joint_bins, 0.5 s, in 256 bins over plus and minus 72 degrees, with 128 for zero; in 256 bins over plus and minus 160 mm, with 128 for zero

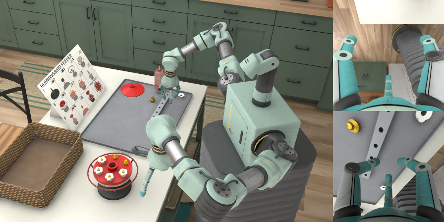R joints 56 109 -86 106 -106 70 15, 209 -617 84, 0 0 -100, -79 61 0, 45, tips 0 -31 147, 27 15 146, -26 16 146. L joints 109 36 -86 111 -112 121 -55, 429 142 324, 0 0 -100, 0 -100 0, 142, tips 0 82 147, 71 -41 147, -71 -41 147. Torso joints 384. Base. Camera 633 1031 1362, -19 -76 -63, -97 23 1

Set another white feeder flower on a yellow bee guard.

135 131 105 99 152 116 95 81 128 128 128 128 128 128 128 128 128 128 128 128 128 128 128 128 255 128 128 128 128 128 128 128 128 128 128 128 128 128
